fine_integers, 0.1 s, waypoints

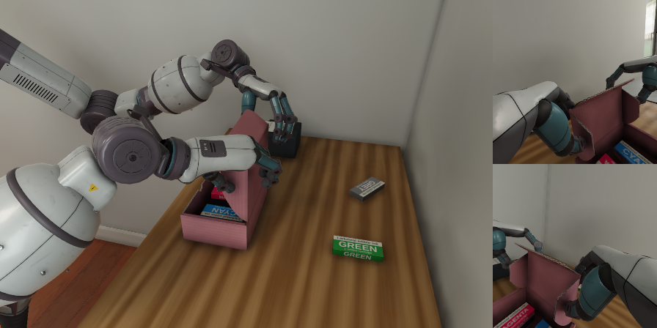R 834 0 173, 24 49 -84, 93 13 34, 51, tips 21 22 153, 30 93 155, 6 93 155. L 862 187 173, 7 -54 -84, -85 41 -34, 51, tips 22 -22 154, 30 -93 155, 6 -93 155. Base. Camera 889 -539 534, -9 85 -51, 100 9 -1
83384,-20,17343,-18172,-22585,-8308,5059,2146,2217,15330,2992,9303,15459,597,9328,15457,86221,18714,17275,13981,-24569,7761,5059,2166,-2215,15353,2961,-9316,15476,587,-9312,15493,0,0,0

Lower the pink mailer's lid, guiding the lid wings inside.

83257,369,17446,-17221,-24083,-8396,5055,2426,2315,15233,2987,9181,15455,600,9332,15452,85844,18356,17368,12821,-25837,7975,5002,2450,-2400,15253,2958,-9322,15473,589,-9318,15489,-21,-24,2
